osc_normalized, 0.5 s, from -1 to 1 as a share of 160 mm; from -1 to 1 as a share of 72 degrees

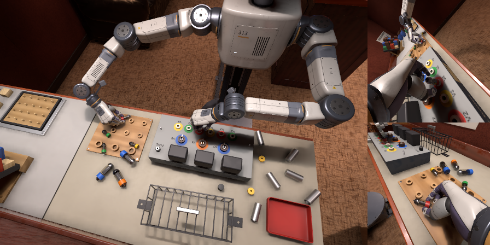R 447 -553 16, -28 40 -87, 83 56 -1, 8, tips 15 29 124, 16 61 125, 6 44 72, -10 40 64, -21 39 58. L 455 -152 104, 14 -6 -99, 7 100 -5, 24, tips 15 -20 124, 15 -73 125, 6 -43 72, -10 -40 63, -21 -39 57. Base. Camera 837 -103 854, -45 -14 -88, -23 97 -4

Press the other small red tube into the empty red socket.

[0.072, 0.265, 0.301, 0.025, 0.017, -0.035, 1.00, 0.000, 0.008, -0.001, 0.001, -0.010, 0.001, 0.001, 0.002, -0.029, 0.001, 0.000, -0.028, 0.000, 0.003, -0.018, 0.057, 0.045, 0.224, -0.080, -0.006, -0.007, 0.51, 0.000, 0.000, 0.000, -0.001, 0.006, 0.000, 0.000, 0.000, 0.000, 0.000, 0.001, 0.009, -0.001, 0.000, 0.009, 0.000, 0.000, 0.000]
